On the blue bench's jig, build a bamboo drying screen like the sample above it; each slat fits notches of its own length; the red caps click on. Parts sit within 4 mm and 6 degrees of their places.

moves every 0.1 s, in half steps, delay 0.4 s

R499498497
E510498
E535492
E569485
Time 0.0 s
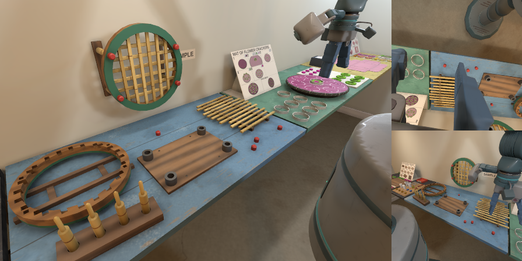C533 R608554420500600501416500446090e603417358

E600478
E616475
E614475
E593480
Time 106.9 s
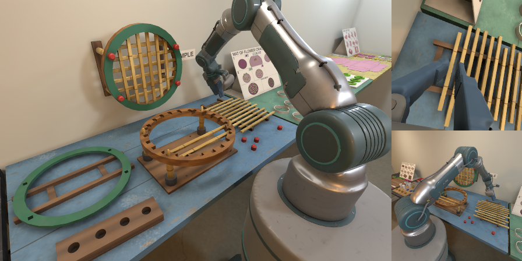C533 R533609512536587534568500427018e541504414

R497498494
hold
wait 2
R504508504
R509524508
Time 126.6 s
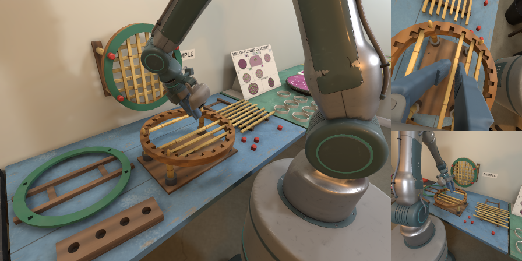C533 R500586407541587527564494423015e534466355

R554512611503496500500
R553518612504498501500
R552522609504498501500
R553526609504496501500
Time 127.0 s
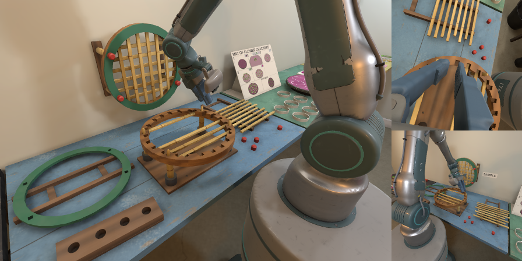C533 R512583433540587528565495424018e540466363

R551528608504496501500
R550532608504498501500
R549536607504498501500
R548542605504496501500
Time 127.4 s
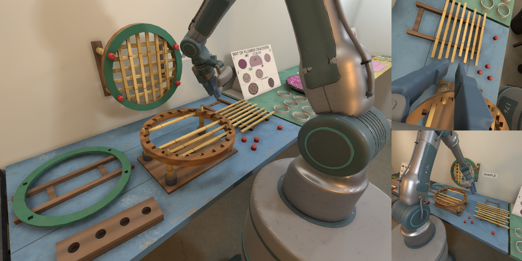C533 R521586454539587530566496425018e541470376

R547546603
R544550592504498501500
R535554574
R522548547
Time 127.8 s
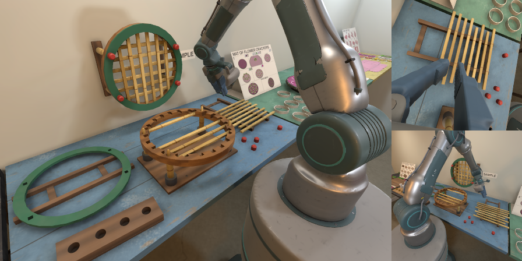C533 R534594481538587532567498426018e543479391

R508538521
R500524503
hold
hold
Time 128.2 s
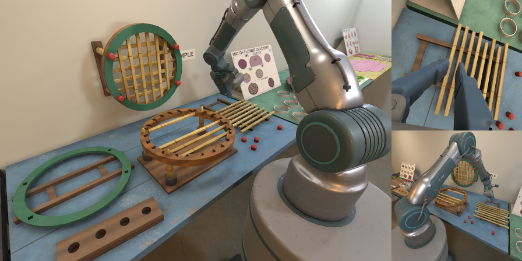C533 R542605499537587533568499426018e546491405

hold
hold
hold
R496498496
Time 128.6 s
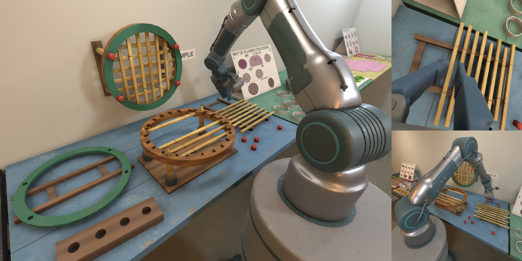C533 R543610501537587534568500427018e546495409

hold
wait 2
R506508503
R510524507
R510540507
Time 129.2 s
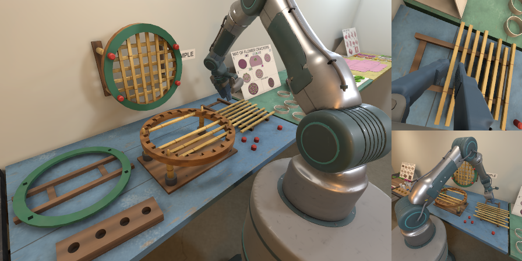C533 R542610501537587534568500427018e545495409

R504548504
R503540500
R499526499
R496512502
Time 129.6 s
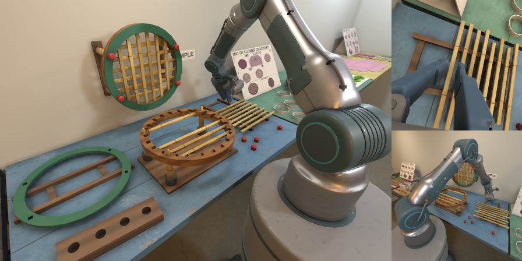C533 R544614502537587534568500427018e545496410

R493510505
R494512503
R497514500
R500510497
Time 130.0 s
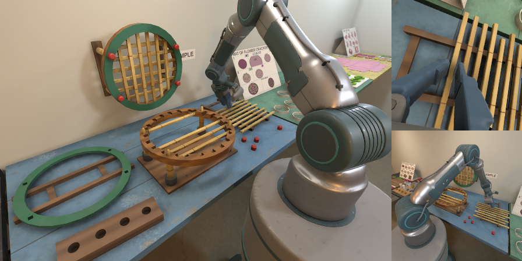C533 R544621503537587534568500426018e545502414

hold
hold
R500496497500500500482
hold
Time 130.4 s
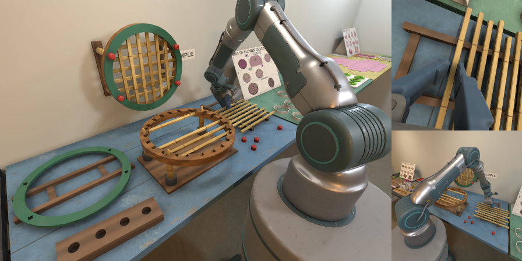C533 R543625504537587534568500427018e544504415

hold
hold
hold
hold
hold
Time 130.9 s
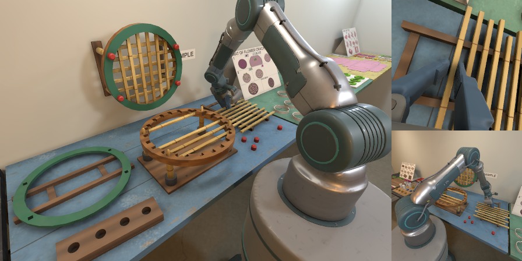C533 R543625504537587534568500427018e544505416

hold
R500484497
R498466496
R495444493
R491426486
R482410467
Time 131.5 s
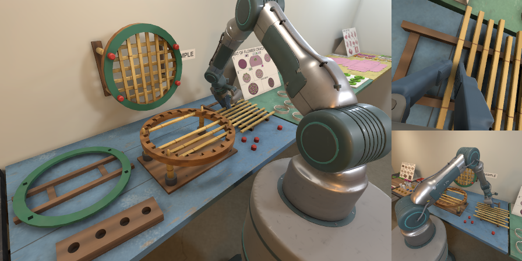C533 R543625504537587534568500427012e544505416

R471404443
R457410422499502499500
R449424407
R445438401499504499500
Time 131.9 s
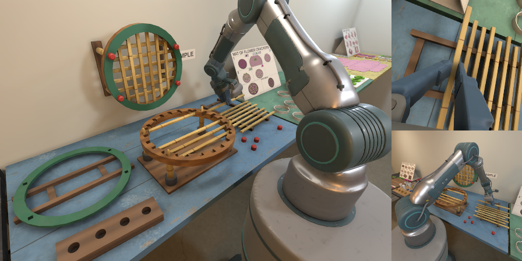C533 R542615503537587534568500427012e545498411

R443450396
R441460393
R438468389499502499500
R437474387497504497500
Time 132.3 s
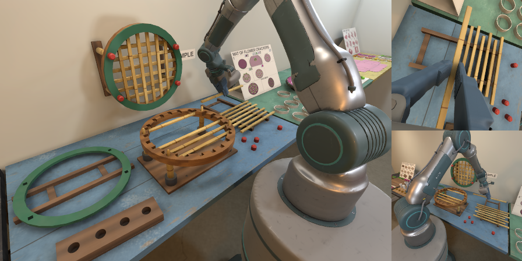C533 R535598490537587534568500426012e543483397

R438480386
R439486388497502500500
R439492388497502500500
R437496386497504500500
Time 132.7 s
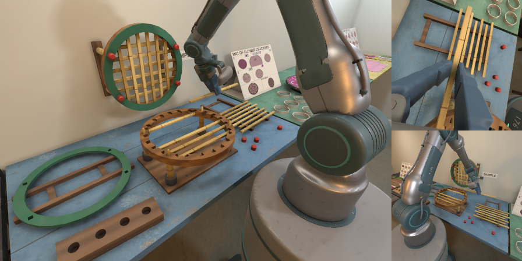C533 R521587465538586534567500425012e540474381

R437502387
R438510388
R442518392497502500500
R452528412
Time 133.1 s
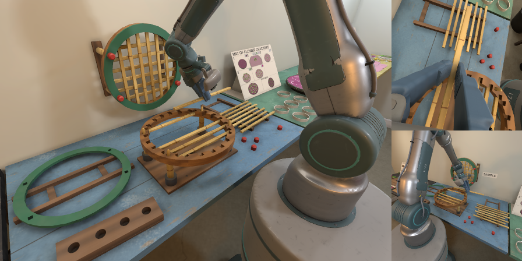C533 R508584441539586532565498424012e536469369

R464536435
R481536463
R496528486
R504516498
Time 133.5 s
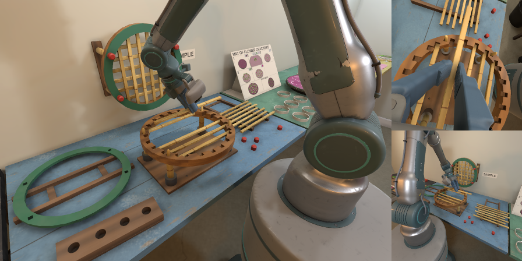C533 R495586417540586531564498423012e530469360

hold
hold
hold
hold
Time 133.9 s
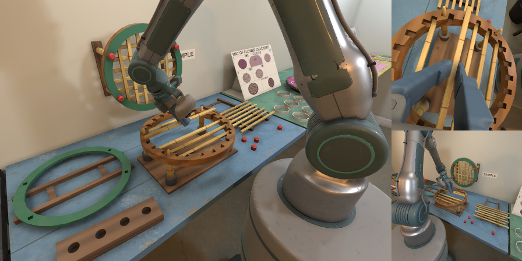C533 R490594408540586530564497423012e524471358

hold
R504498501
hold
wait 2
R503504500498500499500
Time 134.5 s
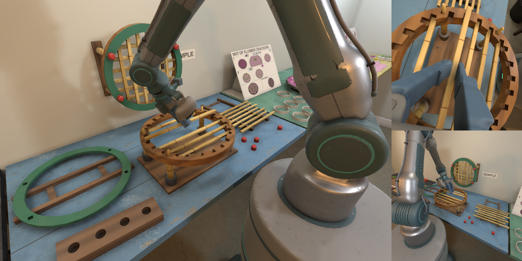C533 R490594408540587530564497423012e524471358

R503510500497500497500
R503512500
R503510500
R504508498
R504508498
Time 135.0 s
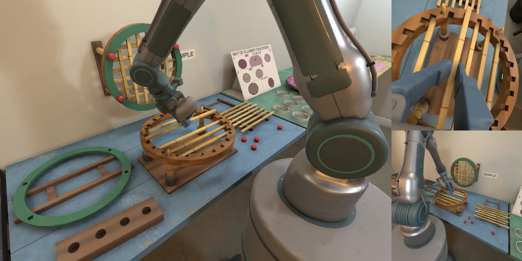C533 R490595408540587530564497423012e524472359

R503510500
R503512500
R503514500
R503512500
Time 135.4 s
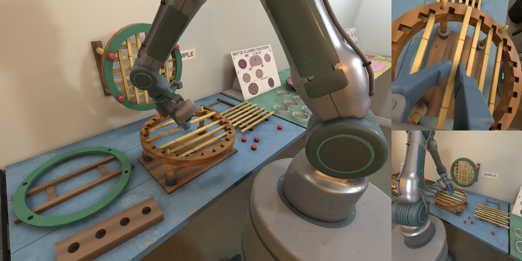C533 R490597408541586529564495423012e522473360

R503506500
R503500500499500502500
hold
hold
